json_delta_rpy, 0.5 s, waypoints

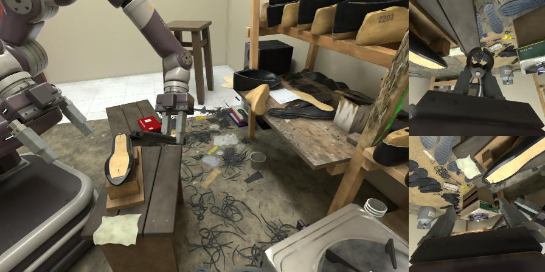R 344 99 513, 56 12 -82, -26 97 -3, 94. L 462 291 438, 28 -62 -73, 96 25 15, 29. Camera 791 -96 785, -42 71 -56, 87 50 -3

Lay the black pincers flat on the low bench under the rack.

{"right": {"position": {"x": 0.0, "y": 0.2, "z": 0.1}}, "left": {"position": {"x": 41.5, "y": 58.5, "z": -26.8}, "rotation": {"roll": 22.7, "pitch": -10.3, "yaw": 19.1}, "grip": 0.01}}
